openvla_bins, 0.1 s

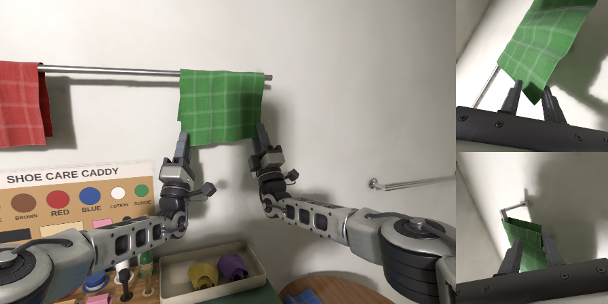R 84 -57 625, -18 -89 41, -24 45 86, 34. L -110 -29 576, 8 -90 43, 11 44 89, 34. Base. Head -8 12. Camera 1303, 0 -98 -21

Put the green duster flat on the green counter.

128 128 128 128 128 128 79 128 128 128 128 128 128 78 128 128 128 128 128
